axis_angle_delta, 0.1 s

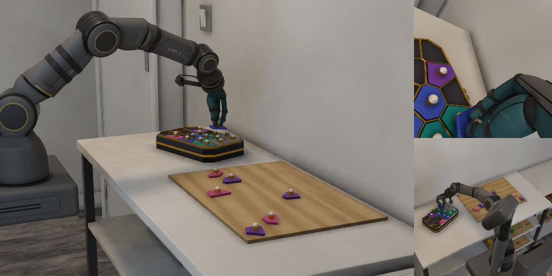R 617 125 87, 0 -1 -100, 74 67 -1, 5, tips 13 30 105, 18 46 105, 4 49 106. Base. Camera -118 -1612 513, 36 90 -24, 93 -38 -1

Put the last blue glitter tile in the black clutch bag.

position: 0.4 4.5 -0.5; rotation: 0.05 -0.01 1.00 13.1; gripper: 0.0; thumb: 0.0 0.7 -0.2; index: -0.1 -0.3 -0.1; middle: 0.0 -0.4 -0.2
base: 0.0 0.0 0.0
